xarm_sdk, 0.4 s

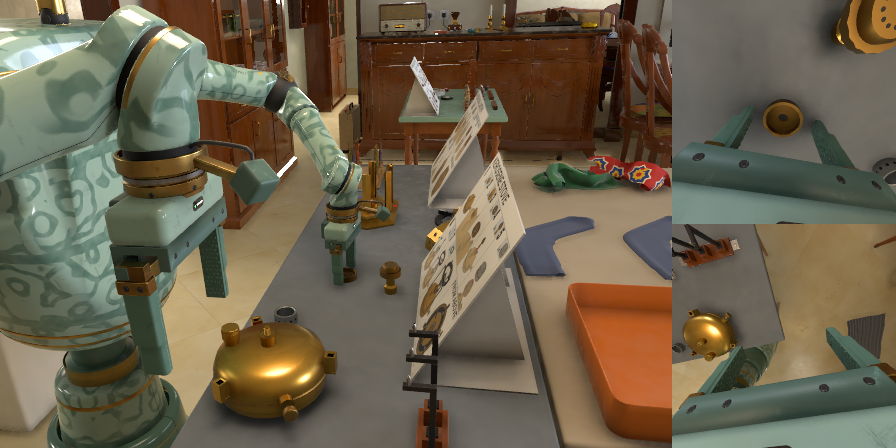R 391 -370 317, 1 0 -100, -1 -100 0, 110. L 402 309 19, 0 0 -100, -14 -99 0, 80. Base. Camera 604 -757 571, -18 91 -38, 98 18 -4
right.set_servo_cartesian([391.0, -370.0, 316.5, -180.0, -0.5, -0.5])
right.set_gripper_position(850)
left.set_servo_cartesian([401.7, 308.6, 18.9, 179.8, 0.1, -7.8])
left.set_gripper_position(616)
base.move(0.0, 0.0, 0.0)

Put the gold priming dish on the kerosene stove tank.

right.set_servo_cartesian([391.0, -370.1, 316.5, -180.0, -0.5, -0.5])
left.set_servo_cartesian([402.1, 308.5, 13.9, 179.9, -0.1, -7.8])
base.move(0.0, -0.1, 0.0)
